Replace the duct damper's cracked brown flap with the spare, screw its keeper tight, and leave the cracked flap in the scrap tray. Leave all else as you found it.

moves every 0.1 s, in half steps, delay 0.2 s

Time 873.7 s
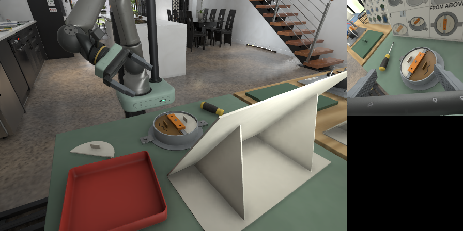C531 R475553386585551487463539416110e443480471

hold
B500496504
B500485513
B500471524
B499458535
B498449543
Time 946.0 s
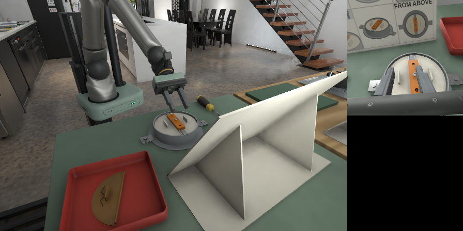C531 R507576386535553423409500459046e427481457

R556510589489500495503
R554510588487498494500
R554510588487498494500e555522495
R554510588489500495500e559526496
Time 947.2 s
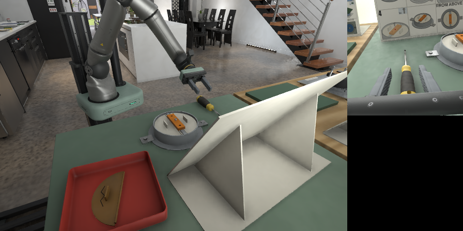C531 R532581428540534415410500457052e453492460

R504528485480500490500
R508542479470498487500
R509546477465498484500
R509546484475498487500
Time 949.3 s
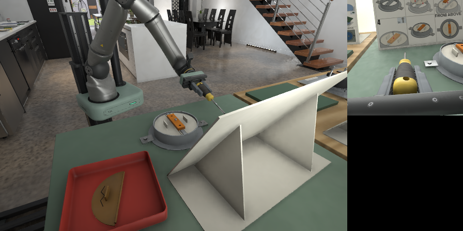C531 R529571418540537416410497456033e442485461

R457420463535494524500
R454430458533494524500
R452438455532492526500
R451446453534492526500
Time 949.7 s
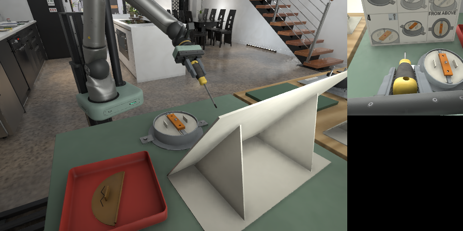C531 R519553410533565432413492451033e420477470

R446452441540492528500
R443458432548488530500
R448474421555484532500
R454492414559484535500
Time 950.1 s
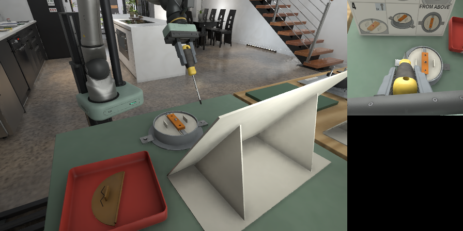C531 R509542399522585453418490444033e417477466

R469514420553486532500
R484530441541490522500
R492528469523494513500
R497514489509498507500
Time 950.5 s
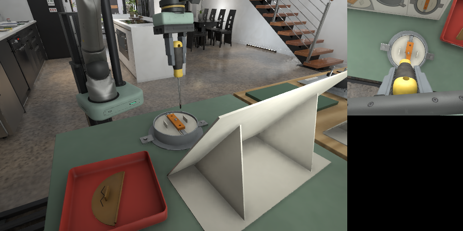C531 R501541382504600493426498432033e428488439

hold
hold
R500502500
hold
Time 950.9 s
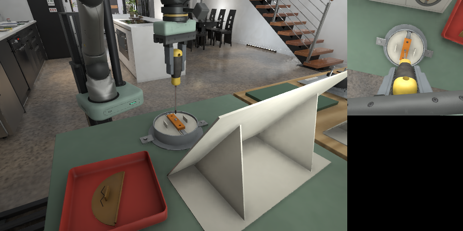C531 R500544379500600500427500431033e430491436

hold
R502500501
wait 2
R500500500
hold
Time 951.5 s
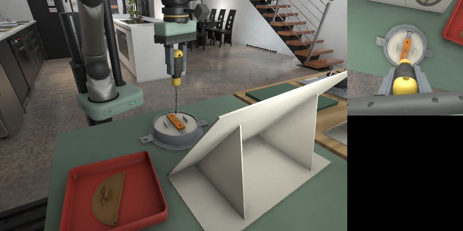C531 R500544379500600500427500431033e430491436

R500502500500512500500
R498506499500554500500
R498508499500592500500
R500510500500606500500
R501510498500606500500
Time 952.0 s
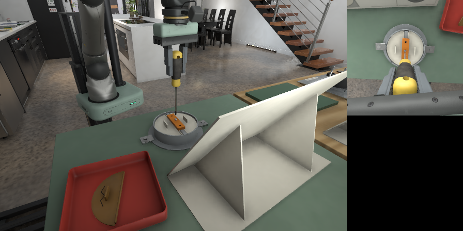C531 R500545379500600500407500464033e431490437

R501510498500606500500
R498512499500594500500
R499514502500552500500
R500514500500530500500
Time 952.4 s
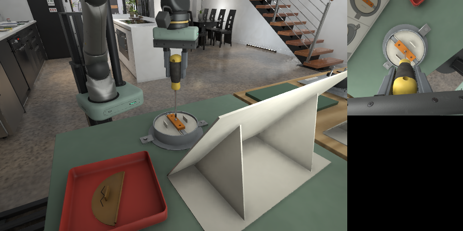C531 R500548379500600500409500540033e433490439

R500508500500560500500
R501508498500598500500
R500508500500612500500
R498506499500614500500
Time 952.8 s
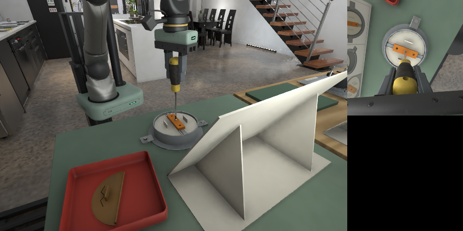C531 R500549379500600500438500579033e434489441

R498506499499616502500
R500506500501616502500
R500506500502616501500
R498506499500616500500
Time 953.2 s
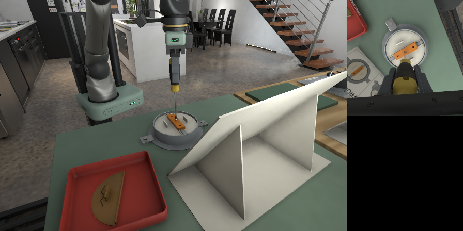C531 R500549379500600500523500597033e437489444

R500506500499614502500
R500506500501614502500
R500506500502616501500
R499506502500616500500
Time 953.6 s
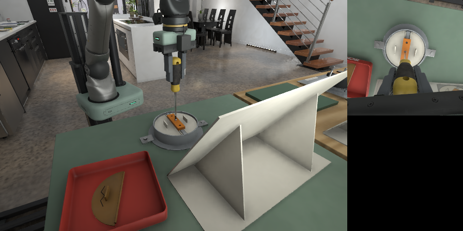C531 R500549379500600500590500544033e439489446

R501506502499616502500
R502506501502616501500
R500506500502616501500
R502506501500614500500
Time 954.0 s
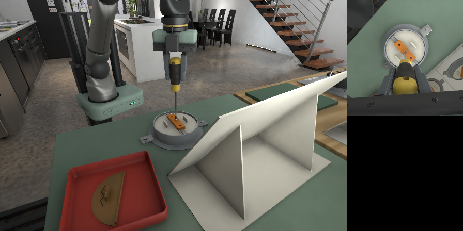C531 R500549379500600500590500456033e442489449

R502506501500614500500
R502506501500616500500
R502506501500616500500
R502506499500614500500
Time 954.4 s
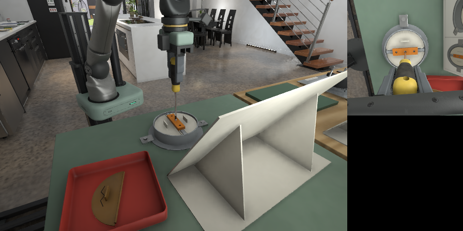C531 R500549379500600500522500403033e445490451

R502506499502614501500
R502506499500602500500
R500506500500556500500
R500506500500516500500
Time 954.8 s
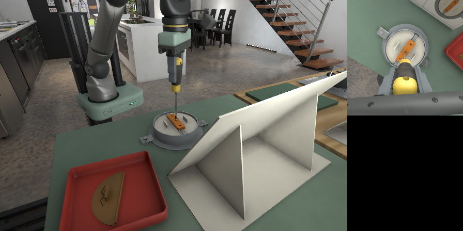C531 R500549379500600500442500419033e449491453

hold
hold
R502498501
R500490500500490500500
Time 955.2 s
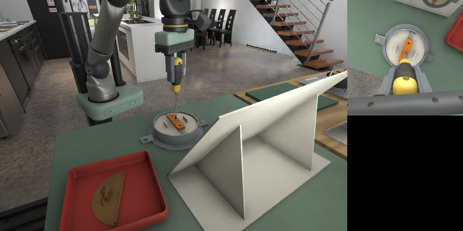C531 R500549379500600500436500423033e449491454

R500490500500450500500
R500496500500406500500
R500498500500388500500
R499498502500386500500
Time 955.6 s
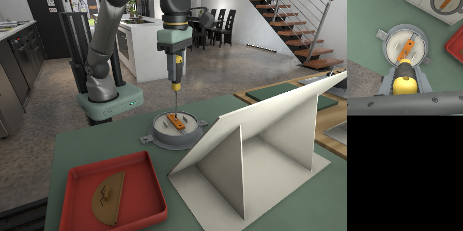C531 R500548379500600500480500402033e447491452

R500500500500386500500
R498500499500386500500
R498498499500384500500
R498500499500384500500
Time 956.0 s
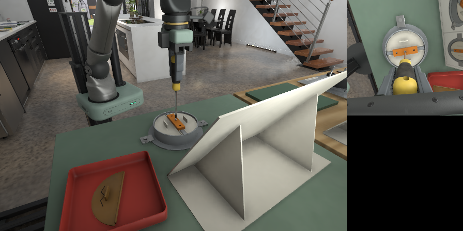C531 R500548379500600500554500416033e444490450

R498500499500386500500
R500500500502384501500
R500500500502384501500
R500500500500386500500
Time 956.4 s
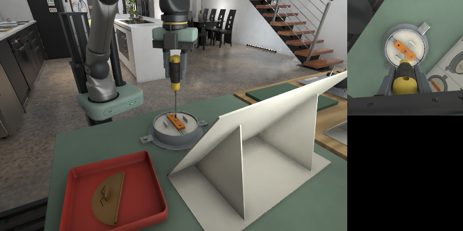C531 R500547379500600500600500490033e441489448

R498498499500384500500
R501500498500384500500
R501502498500384500500
R500500500500386500500
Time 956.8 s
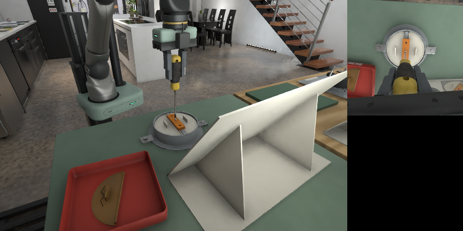C531 R500548379500600500570500571033e438489445

R502498501500386500500
R501500498500384500500
R500500500500384500500
R500500500500386500500
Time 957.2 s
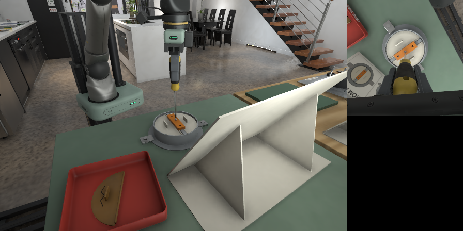C531 R500548379500600500488500599033e436489442

R502498501500386500500
R502500501501392498500
R500508500501434498500
R500514500500486500500
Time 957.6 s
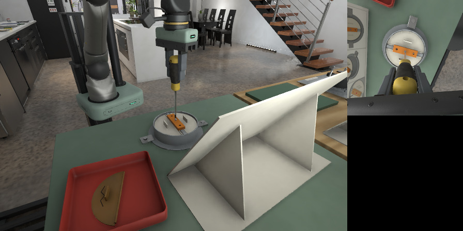C531 R500548379500600500417500555033e433490440

R500510500500546500500
R498508499500594500500
R500506500500614500500
R500506500499616502500
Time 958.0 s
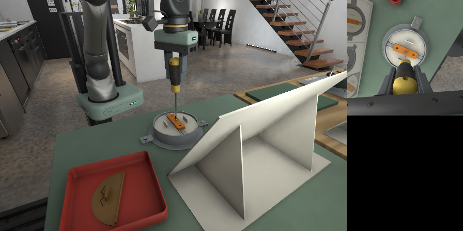C531 R500549379501600500444500583033e434489441

R500506500499616502500
R498506499500618500500
R498506499500618500500
R500506500502618501500
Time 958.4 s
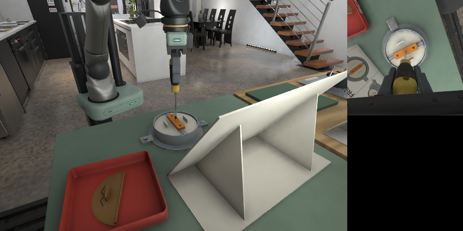C531 R500549379500600500518500598033e436489443

R500506500502618501500
R500506500500618500500
R499506502499618502500
R502506501502616501500
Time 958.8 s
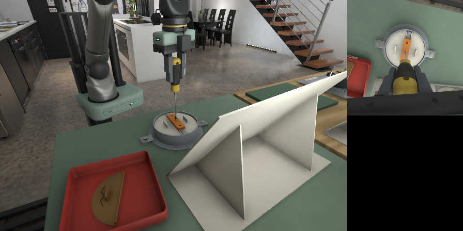C531 R500549379500600500593500537033e439489446

R500506500502616501500
R502506501500618500500
R501506502500618500500
R502506501502616501500
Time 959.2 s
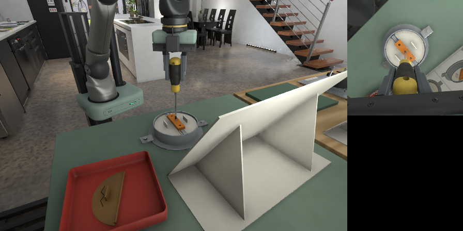C531 R500549379500600500592500461033e441489448

R502506501502618501500
R502506501500618500500
R502506501500618500500
R502506499502618501500
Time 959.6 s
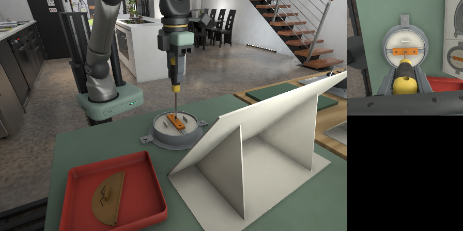C531 R500549379500600500527500404033e444490451

R502506499500618500500
R502506501500608500500
R502506501500568500500
hold
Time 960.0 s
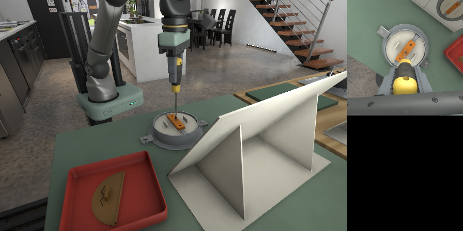C531 R500549379500600500444500417033e448491453

hold
R500506500500502500500
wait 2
R501498498
R501490498500492500500
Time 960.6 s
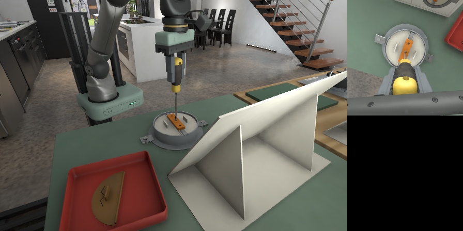C531 R500549379500600500436500423033e448491454

R500490500500450500500
R498494501500408500500
R500498500500390500500
R500500500500384500500
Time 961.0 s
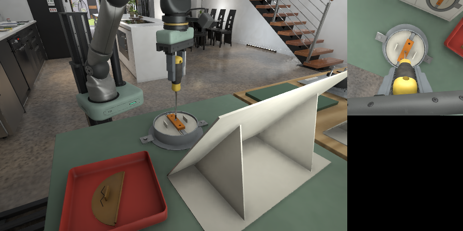C531 R500548379500600500468500405033e447491452

R500500500500384500500
R499498502500386500500
R498498501500386500500
R498500499502384501500
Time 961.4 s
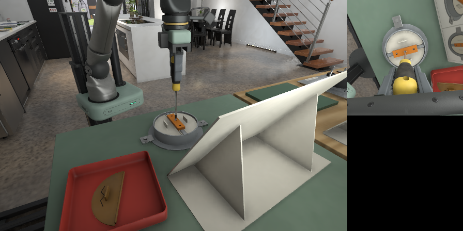C531 R500548379500600500545500410033e443490450

R498500499502384501500
R500500500500384500500
R500500500500384500500
R501500498500384500500
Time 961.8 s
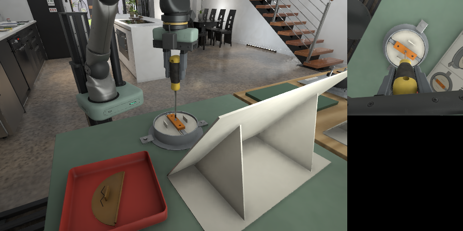C531 R500548379500600500599500490033e440489447

R501500498500386500500
R498500499500386500500
R500500500500384500500
R501500498500384500500
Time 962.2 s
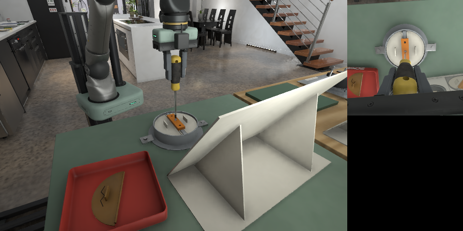C531 R500548379500600500570500571033e438489445

R501500498500384500500
R500500500500386500500
R502498501500386500500
R502500501500384500500
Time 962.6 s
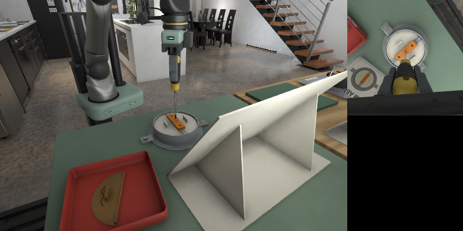C531 R500548379500600500499500600033e435489442

R500500500500384500500
R500500500500394500500
R500506500500434500500
R500514500500486500500
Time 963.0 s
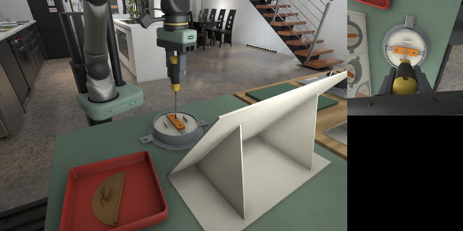C531 R500548379500600500417500555033e433490439

R500510500500546500500
R500508500500594500500
R500506500500614500500
R500506500500616500500
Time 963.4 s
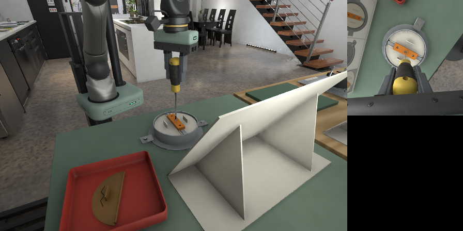C531 R500549379500600500427500568033e434490440

R500506500500618500500
R500506500500618500500
R500506500500616500500
R500506500502616501500
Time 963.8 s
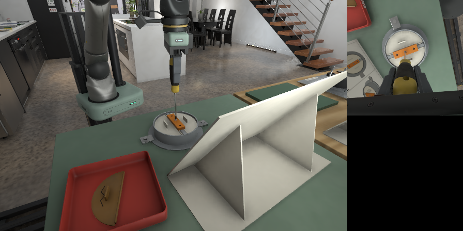C531 R500549379500600500507500600033e436489443

R500506500500618500500
R500506500500618500500
R500506500500618500500
R502506501502618501500
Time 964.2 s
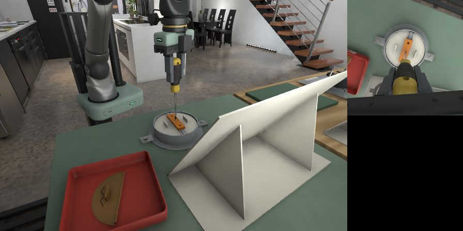C531 R500549379500600500582500557033e438489446

R502506501499616502500
R502506501499618502500
R500506500500618500500
R500506500500618500500
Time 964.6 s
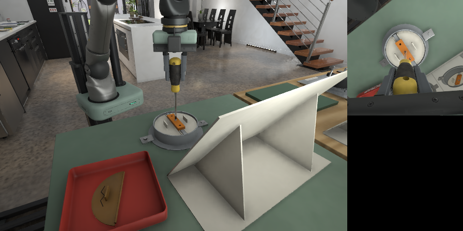C531 R500549379500600500596500472033e441489448

R502506501500618500500
R502506501500616500500
R501506498500616500500
R502506499502618501500
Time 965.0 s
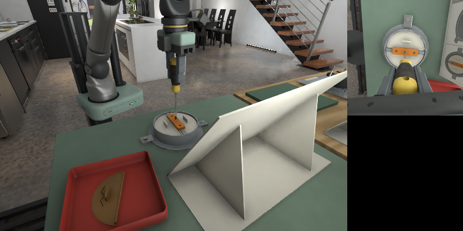C531 R500549379500600500538500407033e444490451

R502506499502618501500e525510513
R502506501499610502500
R502506501499568502500
R500506500500524500500
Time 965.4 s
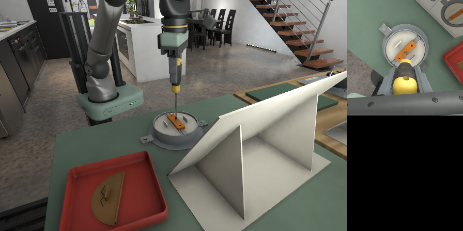C531 R500549379500600500452501412033e449491453

hold
hold
R500498500
R500490500500492500500
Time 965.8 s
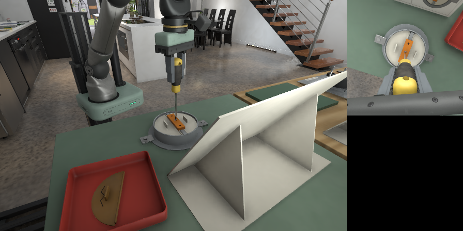C531 R500549379500600500436500423033e449491454

R500488500500450500500
R500494500500406500500
R500500500500388500500
R499500502500386500500
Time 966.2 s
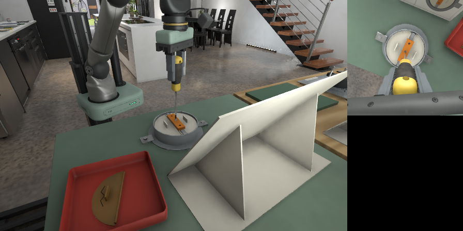C531 R500548379500600500459500409033e448491453

R499500502500386500500
R498500499500384500500
R498498499500384500500
R500498500500386500500
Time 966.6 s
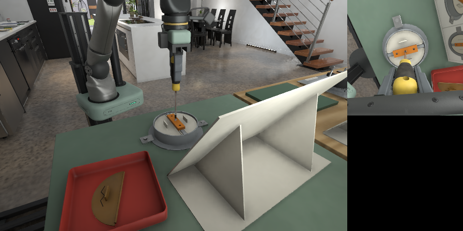C531 R500548379500600500544500410033e444490450

R500500500500386500500
R498500499502384501500
R498500499502384501500
R500500500500386500500
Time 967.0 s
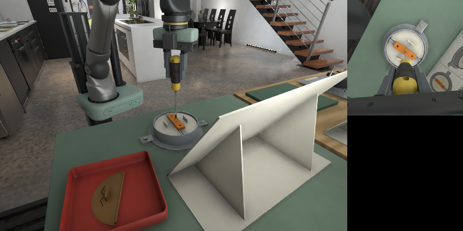C531 R500548379500600500599500490033e441489448

R501500498500384500500
R501500498500384500500
R501500498500386500500
R500498500500386500500
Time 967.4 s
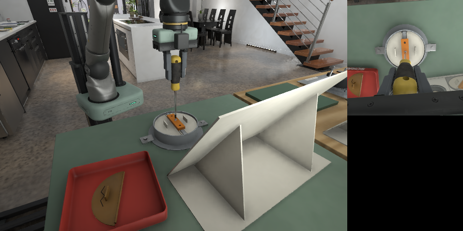C531 R500548379500600500578500563033e438489445

R500500500500384500500
R500500500500384500500
R502498501500384500500
R502500501500384500500
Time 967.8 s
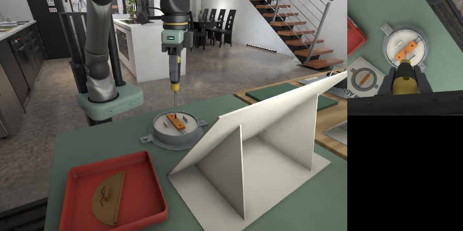C531 R500548379500600500500500600033e436489442

R500500500500386500500
R500500500501394498500
R500508500500434500500
R500514500500486500500
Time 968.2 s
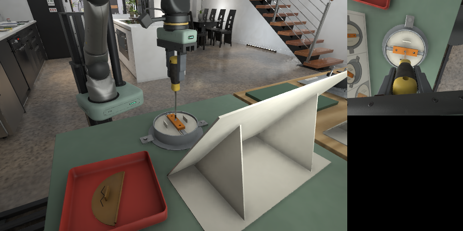C531 R500548379500600500423500563033e433490440

R502510501500546500500
R500508500500594500500
R500506500500614500500
R498506499500616500500
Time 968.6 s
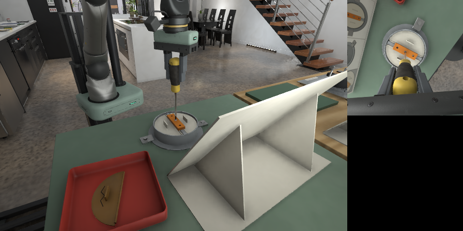C531 R500549379500600500435500576033e434490441

R500506500500616500500
R500506500500618500500
R500506500502618501500
R500506500502618501500
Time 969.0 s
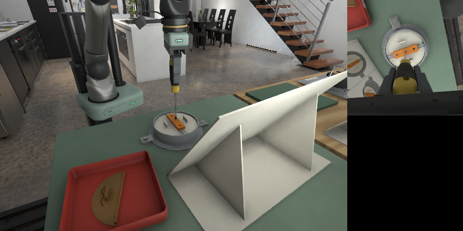C531 R500549379500600500507500600033e436489444

R500506500500618500500
R500506500500616500500
R500506500502618501500
R500506500500618500500
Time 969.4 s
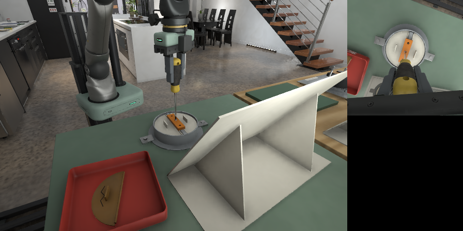C531 R500549379500600500588500548033e439489446

R501506502499616502500
R502506501502618501500
R500506500502618501500
R502506501500618500500
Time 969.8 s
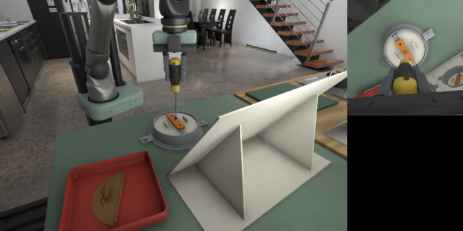C531 R500549379500600500596500472033e442489448

R502506501499618502500
R502506501500616500500
R500506500500616500500
R501506498500618500500
